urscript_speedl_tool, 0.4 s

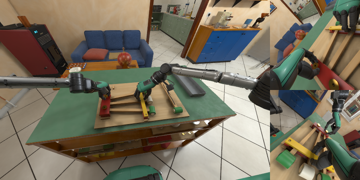R 53 429 356, -5 100 -1, -99 -5 -15, 18, tips 14 30 124, 24 63 125, 6 63 125, -10 43 56, -22 42 51. L -169 419 362, 1 100 4, -30 4 -95, 18, tips 15 -31 124, 23 -63 125, 6 -65 125, -10 -41 58, -21 -39 53. Base. Head -8 37. Camera 485, 1 71 71, 100 -2 0

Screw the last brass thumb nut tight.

speedl(in_tool([0.000, 0.000, 0.000, 0.00, 0.00, 0.00]), a=5) # right
rq_move(246) # right
set_thumb([0.004, -0.002, 0.000]) # right
set_index([0.000, 0.000, 0.000]) # right
set_middle([0.000, 0.000, 0.000]) # right
set_ring([0.000, 0.000, 0.000]) # right
set_little([0.000, 0.000, 0.000]) # right
speedl(in_tool([-0.004, 0.001, -0.002, 0.02, 0.04, 0.94]), a=5) # left
rq_move(248) # left
set_thumb([-0.001, 0.003, 0.000]) # left
set_index([0.000, 0.000, 0.000]) # left
set_middle([0.000, 0.004, -0.001]) # left
set_ring([-0.001, -0.006, -0.004]) # left
set_little([-0.002, -0.005, -0.004]) # left
set_base([0.000, 0.000, 0.000])
set_head([0.00, 0.00])
